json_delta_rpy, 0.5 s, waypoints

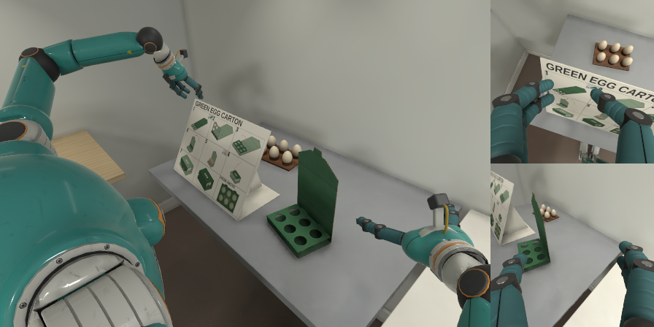R 506 -363 254, 71 60 -37, 68 -72 15, 126, tips 0 -75 145, 12 74 147, -12 74 146. L 570 390 318, 54 10 -84, 19 -98 0, 52, tips 0 35 145, 12 -34 146, -12 -34 146. Base. Camera 30 -457 644, 57 63 -54, 71 -70 -6

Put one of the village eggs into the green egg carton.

{"right": {"position": {"x": 0.5, "y": 0.2, "z": -0.2}, "thumb": {"thumb_x": 0.0, "thumb_y": -0.6, "thumb_z": 0.2}, "index": {"index_x": 0.0, "index_y": -0.1, "index_z": 0.0}, "middle": {"middle_x": 0.0, "middle_y": 0.0, "middle_z": 0.4}}, "left": {"position": {"x": 0.4, "y": 0.2, "z": -0.3}, "grip": 0.42, "thumb": {"thumb_x": 0.0, "thumb_y": 0.7, "thumb_z": 0.2}, "index": {"index_x": 0.0, "index_y": -0.1, "index_z": -0.1}, "middle": {"middle_x": 0.0, "middle_y": -0.7, "middle_z": 0.4}}, "base": {"forward": 41.0, "left": 83.4, "turn_left": -8.5}}
